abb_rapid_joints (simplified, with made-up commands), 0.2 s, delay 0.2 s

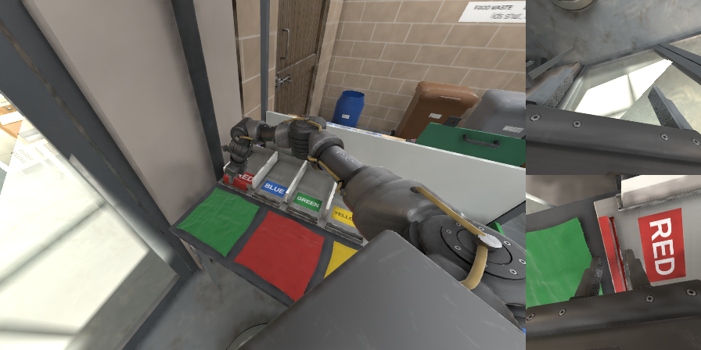R joints 83 23 -98 56 -61 -1 -87, 708 -241 58, 26 15 -95, 50 -87 0, 34. L joints -9 129 18 129 -67 33 146, 355 436 335, 0 0 -100, 0 100 0, 110. Torso joints 797. Base. Head -32 43. Camera 121 -43 643, 62 -38 -68, -52 -85 0
T_ROB_R: MoveAbsJ [83.2,23.3,-97.7,56.1,-60.6,-0.6,-86.6], v10, fine, tool0;
T_ROB_R: g_MoveTo 34.3;
T_ROB_L: MoveAbsJ [-8.8,129.4,18.2,129.1,-67.3,33.0,145.6], v10, fine, tool0;
T_ROB_L: g_MoveTo 110.0;
Set_torso [797.2];
Set_base [0.0,0.0,0.0];
Set_head [-31.6,42.9];

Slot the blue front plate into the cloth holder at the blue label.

T_ROB_R: MoveAbsJ [87.7,32.1,-93.6,73.1,-67.9,-4.9,-76.2], v400, fine, tool0;
T_ROB_L: MoveAbsJ [-8.8,129.5,18.4,129.3,-67.2,33.1,145.9], v10, fine, tool0;
Set_head [-31.5,42.9];
